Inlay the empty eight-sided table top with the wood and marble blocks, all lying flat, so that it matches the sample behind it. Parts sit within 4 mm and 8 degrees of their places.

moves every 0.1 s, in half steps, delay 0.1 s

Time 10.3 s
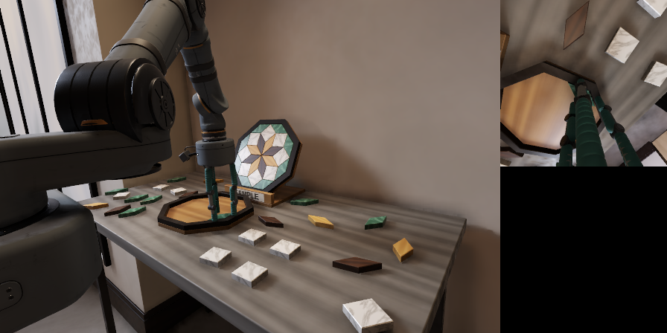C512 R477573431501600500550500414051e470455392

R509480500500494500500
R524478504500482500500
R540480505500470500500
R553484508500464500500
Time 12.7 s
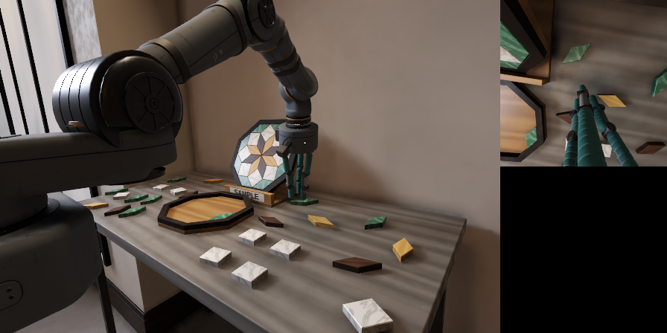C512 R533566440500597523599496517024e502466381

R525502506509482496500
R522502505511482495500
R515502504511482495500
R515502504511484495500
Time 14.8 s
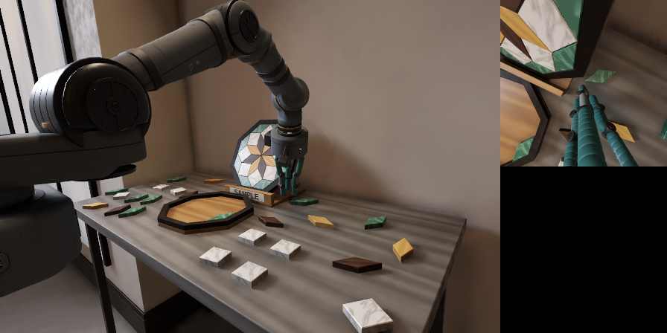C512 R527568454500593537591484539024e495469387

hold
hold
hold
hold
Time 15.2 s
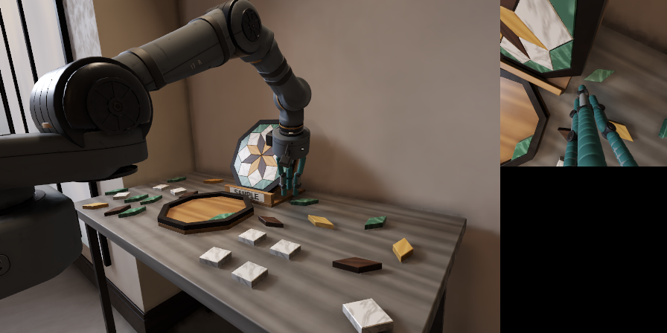C512 R527567454500593537591484539024e495469387

R504488494
R512476488
R528466484504500500500
R545466492507500501500
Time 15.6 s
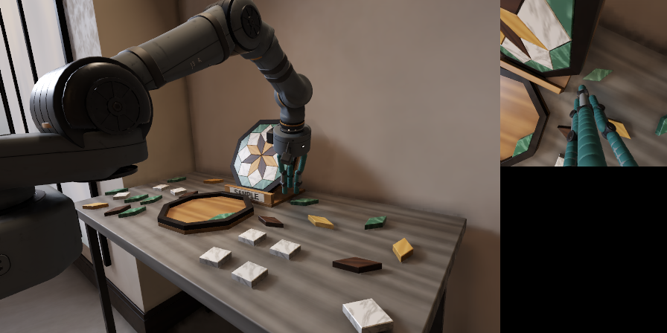C512 R529564452500593537590484540024e496467384

R552484520507500501500
R548508553507498501500
R533528568508500498500
R519534562508500498500
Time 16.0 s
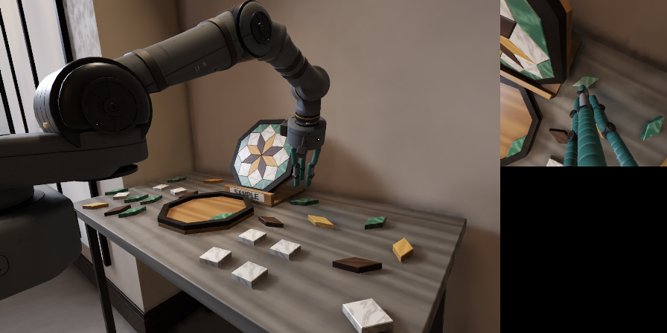C512 R539562458499591542590483539024e501477389

R507534546508500498500
R500532531510502497500
R496524520508502498500
R497512508
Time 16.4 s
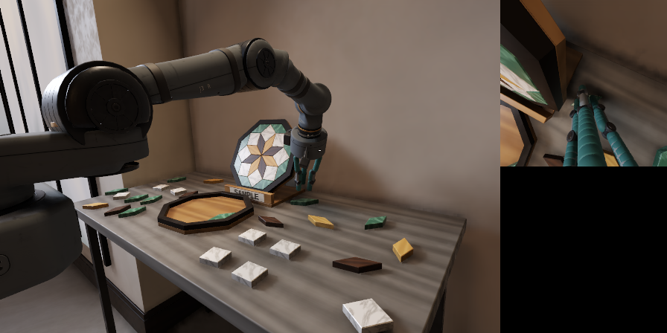C512 R540570467499588547590480538024e501485392

R497504504502500499500
hold
R502502499
hold
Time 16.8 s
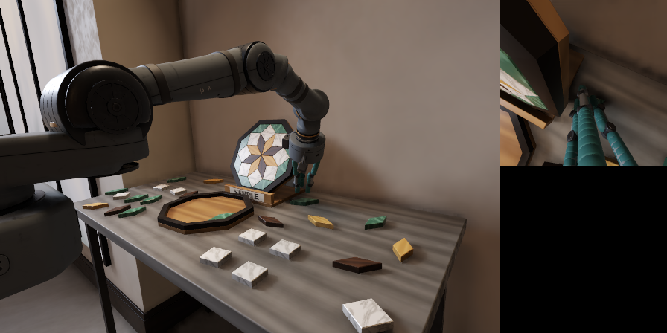C512 R540571468500588548590480538024e501486392

R500500500
hold
hold
hold
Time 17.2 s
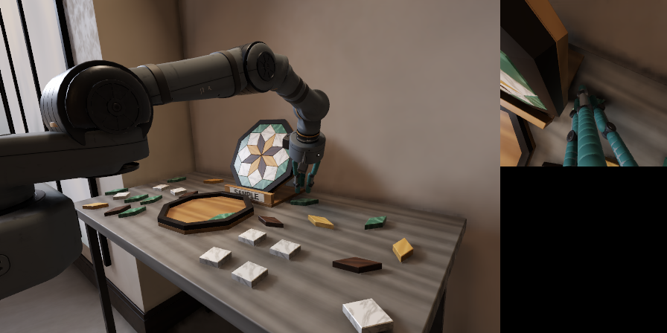C512 R540571468500588548590480538024e501486392

R500510504
R500520509502500499500
R500524513
R501522515
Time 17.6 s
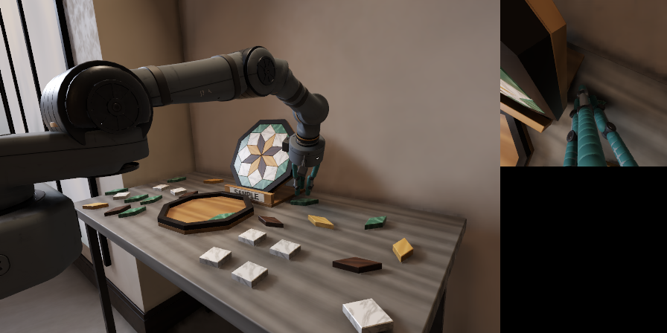C512 R540574470500587549590479537024e501489394

R499518512
R499512507
R500504500
R496500491
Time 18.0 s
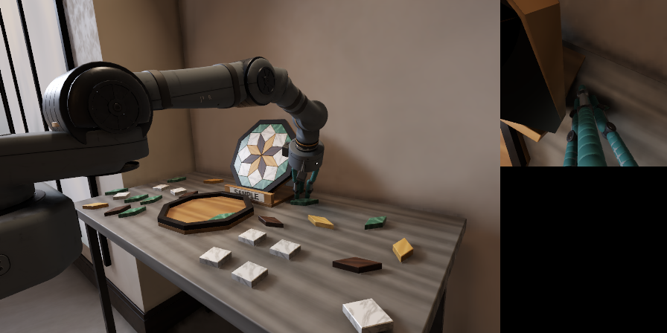C512 R539577471500587549590479537024e501492395

R490500476
R484500459
R477500442501500502500
R470500434
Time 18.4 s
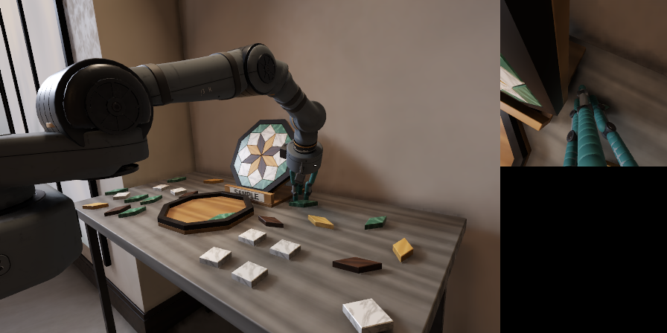C512 R536577463500587549590479537024e501484388

R474500441
R479500457
R487502477
hold
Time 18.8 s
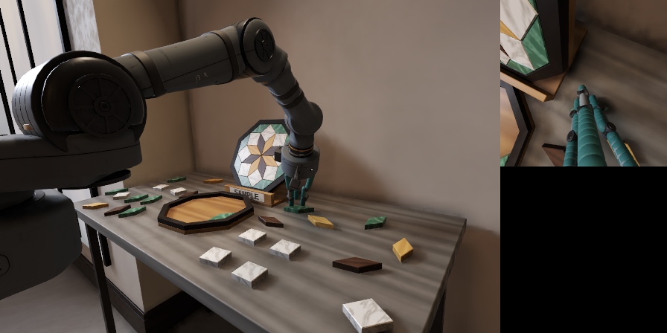C512 R532577453500587550590479537024e500479380

R501498502
R502492504
R501482502
R500474500
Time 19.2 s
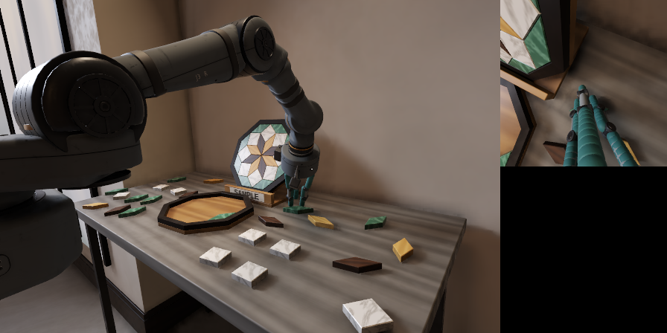C512 R532575454500587549590479537024e500477380

R500474500
R500478500
hold
R500496500
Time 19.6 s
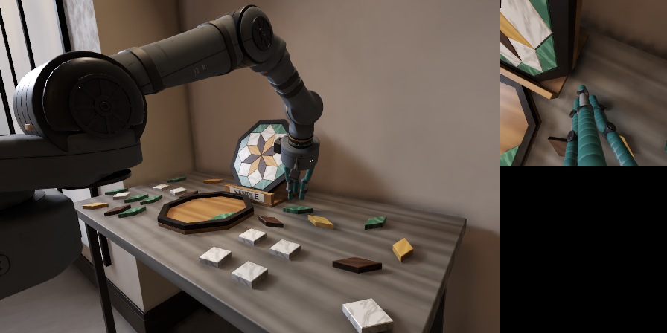C512 R532570454500587549590479537024e499474380

hold
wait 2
R500500500498502501533
R500498500497506504500
R499496498493516508500
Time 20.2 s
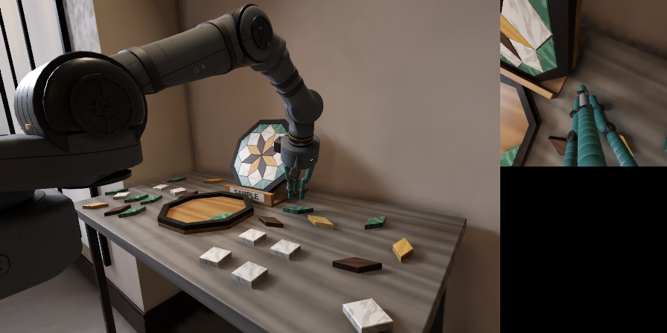C512 R532570454500587549591480536026e499474380

R500496496488526512500
R500496496485530514500
R499498494485530514500
R499498494486530511500
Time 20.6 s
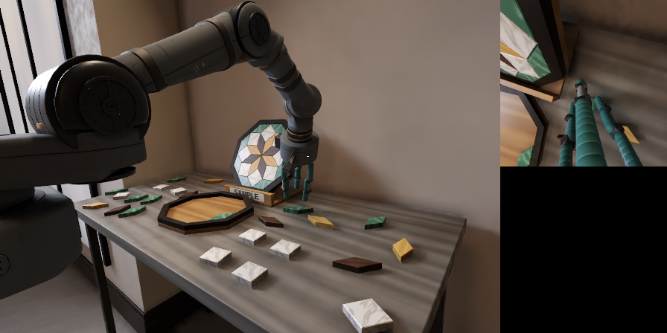C512 R532569453500591541598492520057e498471385

R500500491486532511500
R500500491486532511500
R500502491486532511500
R498502492485532510500
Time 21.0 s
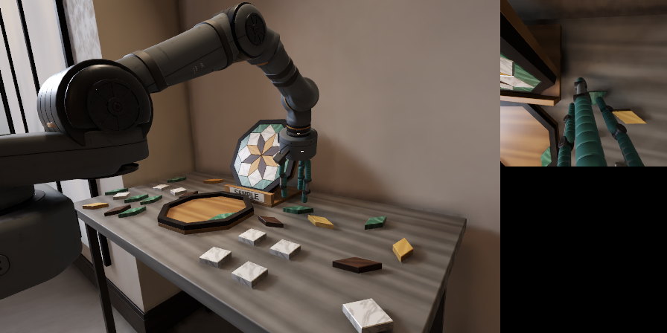C512 R532569451500595531600502496057e497471390

R498502492484532508500
R499502494486532507500
R500502491486534507500
R500502491485534505500
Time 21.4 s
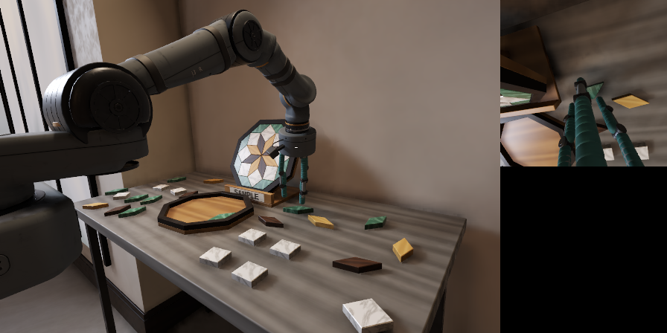C512 R531569449500598520596506471057e495473395

R499504494485532505500
R498506496487532504500
R500506496486534502500
R500504496485534501500
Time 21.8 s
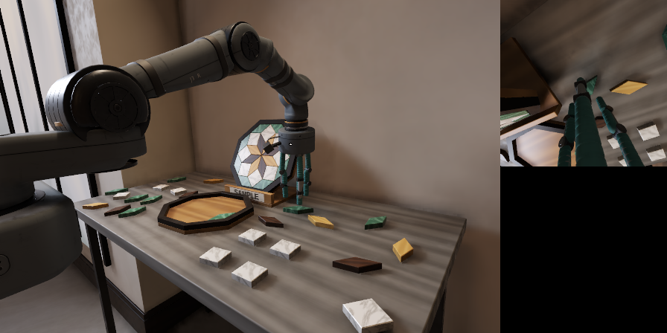C512 R531570448499600510585506447057e494477400

R499504498487530500500
R500504500489522501500
R499502498494514501500
hold
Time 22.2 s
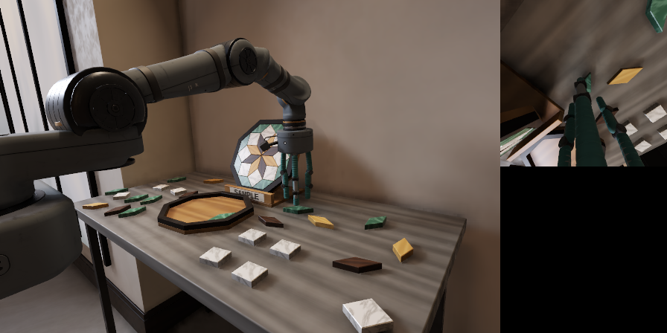C512 R531571447500600500572501431057e493483405

hold
R500500500500500500500
hold
hold
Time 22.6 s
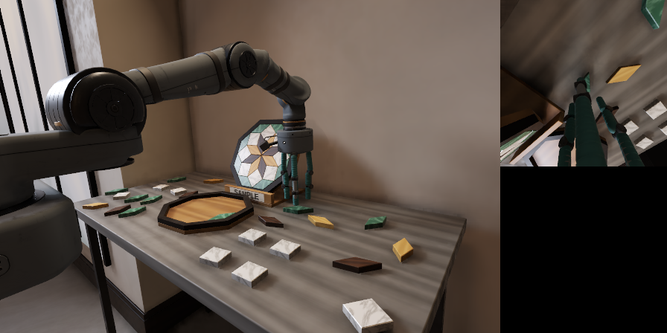C512 R531571447500600500571500430057e493483405

hold
R502514504
R503530505500498500500
R503532505
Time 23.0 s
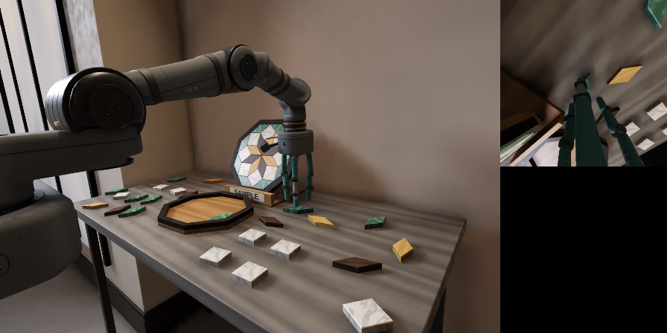C512 R532574447500600500572500430057e493486405

R501522502
R500510500
R502504499
hold
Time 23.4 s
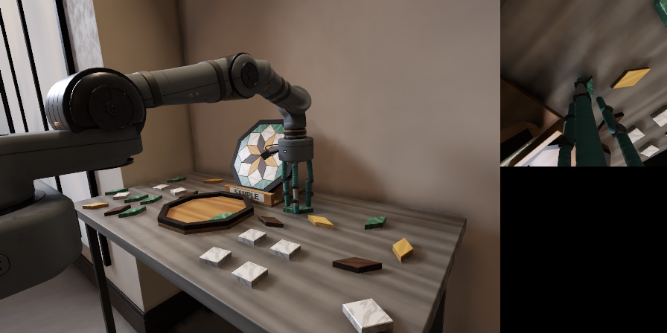C512 R532577448500600500572500430057e494488406

hold
R498502501500500500482
hold
hold
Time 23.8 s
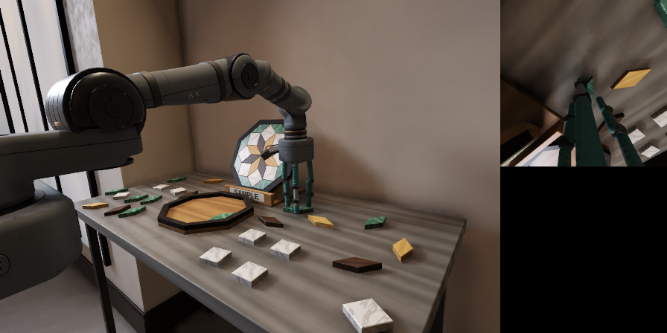C512 R532578448500600500572500430051e494488406

hold
hold
hold
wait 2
R502484495500502500500
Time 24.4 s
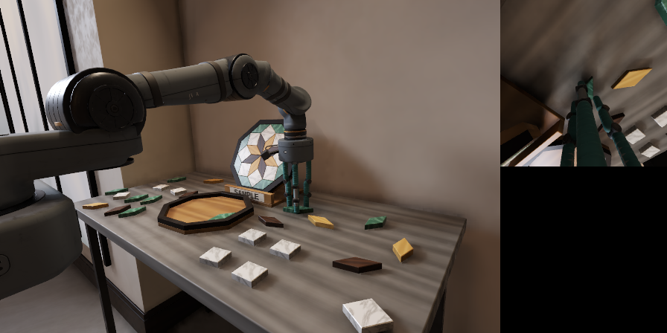C512 R532578448500600500572500430041e494488406

R498464492500506500500
R480448492500516500500
R455444495500526500500
R429452510500532500500
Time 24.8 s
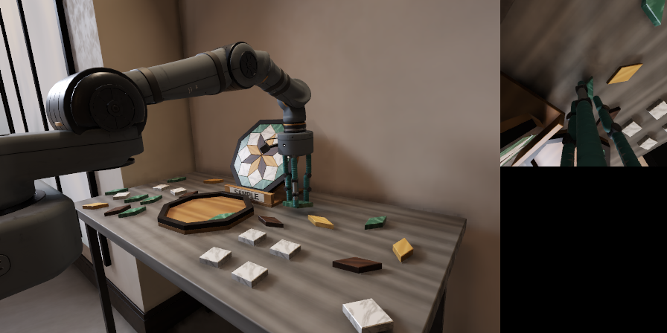C512 R529570446500600500565500424041e491476404

R412466525498532501500
R406482539498532501500
R406490545498532501500
R409496551498532501500
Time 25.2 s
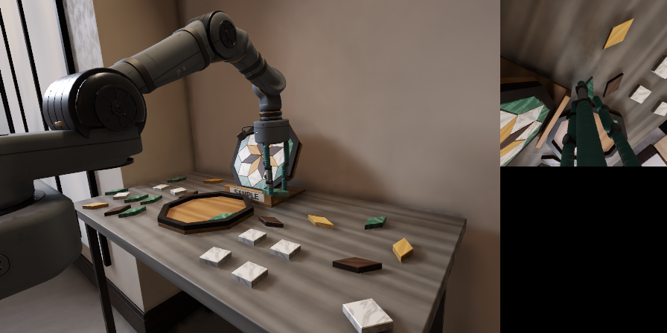C512 R510563453500600500545500411041e478466408

R413500555498532501500
R421506556501532502500
R432512553501532502500
R451518546501532502500
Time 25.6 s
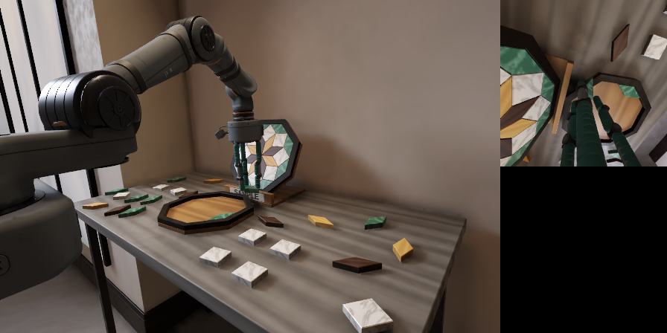C512 R492564464500600499522499402041e468468416

R469524537502530499500
R487522520502522499500
R497514508502512499500
R501506502
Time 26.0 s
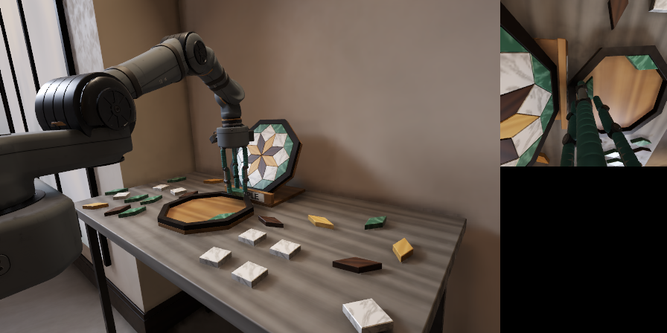C512 R486568471500600499502499400041e465472421

hold
R498500501500500500500
hold
hold
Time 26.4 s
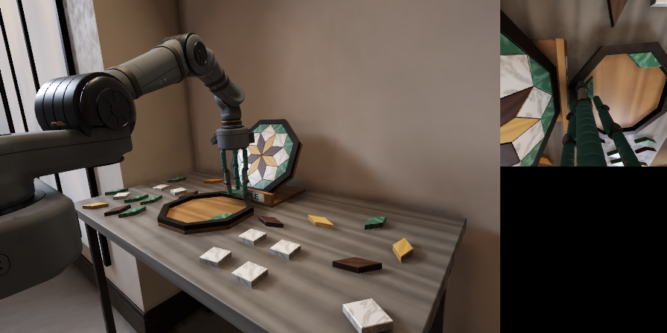C512 R486569471500600500501500400041e465473421

hold
hold
R502504499
R504510498500498500500
R504512498
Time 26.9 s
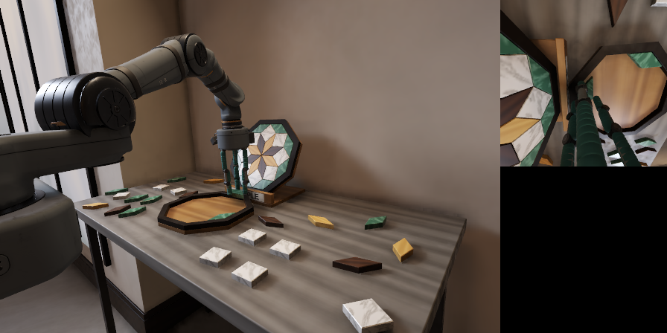C512 R487570471500600500502500400041e465473421

R502510499
R502508499
R500508500
R501508502
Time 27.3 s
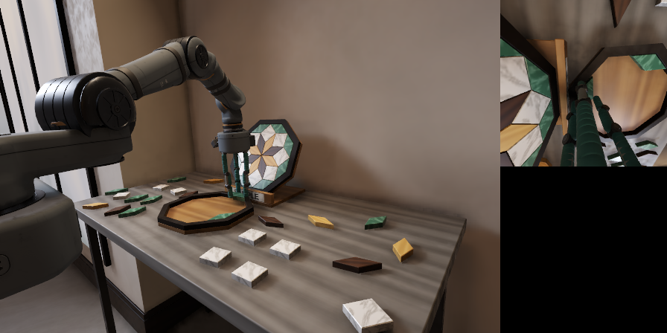C512 R487572470500600500502500400041e465474421

R501506502
R500504500
hold
hold
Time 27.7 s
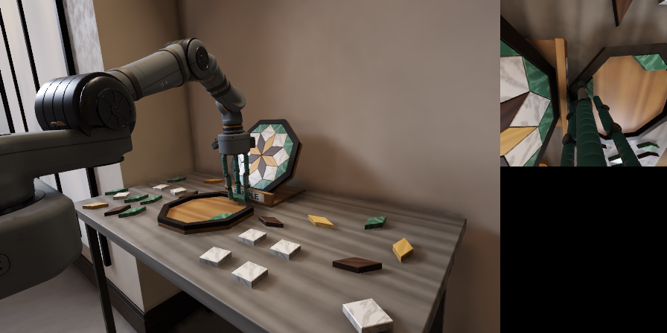C512 R487573471500600500502500400041e466475421

hold
R500500500500500500509
hold
hold
hold
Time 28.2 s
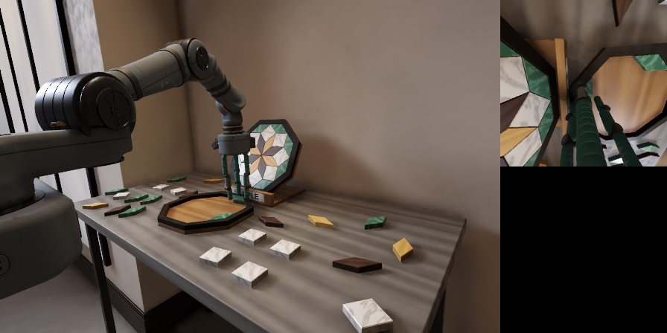C512 R487573471500600500502500400051e466475421

hold
hold
R499488498
R498476496
R491468491
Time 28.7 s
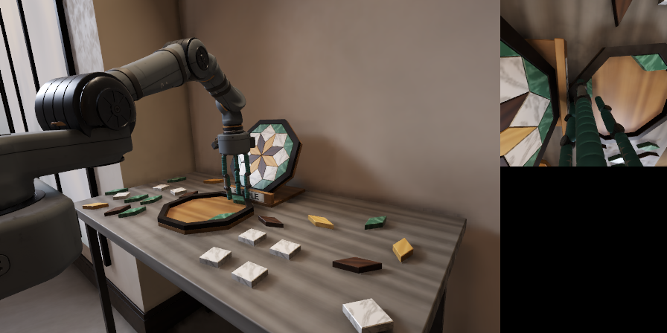C512 R487571470500600500502500400051e465473421

R487468486e496470482
R490478489e499482485
hold
hold
